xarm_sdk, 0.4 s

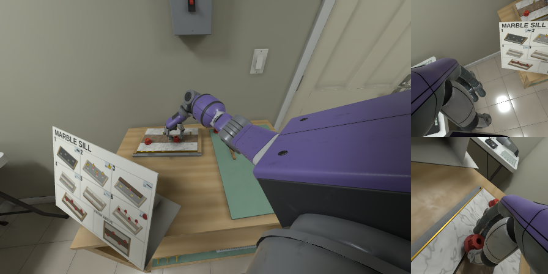R 598 -367 59, 0 0 -100, 62 78 0, 27, tips 15 26 125, 23 69 125, 6 68 125, -10 40 66. L 558 293 503, -37 21 -91, -79 44 42, 30, tips 15 -24 125, 23 -69 125, 6 -69 125, -10 -40 66. Base. Head -49 41. Camera 129 -63 534, 50 -56 -66, -75 -66 0
right.set_servo_cartesian([597.7, -367.1, 58.8, -179.8, 0.0, 141.6])
right.set_gripper_position(243)
right.move_thumb(15.0, 26.1, 124.6)
right.move_index(23.4, 68.6, 125.1)
right.move_middle(6.2, 68.4, 125.1)
right.move_ring(-9.9, 39.9, 66.1)
left.set_servo_cartesian([558.1, 292.5, 502.9, 155.1, 0.1, -119.1])
left.set_gripper_position(263)
left.move_thumb(15.2, -24.4, 124.6)
left.move_index(23.4, -69.1, 124.9)
left.move_middle(5.9, -69.2, 125.2)
left.move_ring(-10.1, -40.2, 65.8)
base.move(0.0, 0.0, 0.0)
head.move(-48.6, 41.3)

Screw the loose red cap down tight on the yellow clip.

right.set_servo_cartesian([597.2, -367.5, 57.4, -179.7, 0.0, 129.4])
right.set_gripper_position(26)
right.move_thumb(16.8, 42.6, 119.9)
right.move_index(22.5, 60.2, 123.4)
right.move_middle(6.2, 60.2, 122.6)
right.move_ring(-9.9, 39.9, 63.1)
left.set_servo_cartesian([557.9, 292.4, 503.0, 155.1, 0.1, -119.1])
left.move_thumb(15.4, -24.1, 124.7)
left.move_middle(5.9, -69.4, 125.8)
left.move_ring(-10.1, -40.2, 65.9)
base.move(0.1, 0.1, 0.0)
head.move(-48.4, 41.3)
